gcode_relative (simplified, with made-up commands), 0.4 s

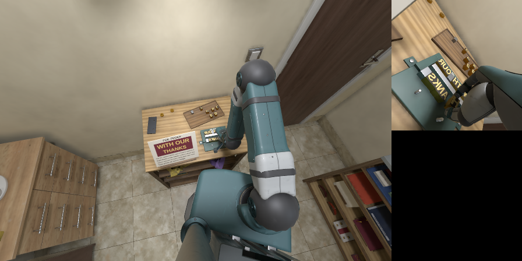R 421 134 58, 7 -15 -99, 85 53 -2, 8, tips 14 31 124, 15 64 125, 7 45 63. Base. Head 14 63. Camera 1 188 950, 44 11 -89, 24 -97 0

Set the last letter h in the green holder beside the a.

G91 G1 X10.9 Y0.3 Z-22.0 A-0.4 B-0.3 C0.0 S0.0
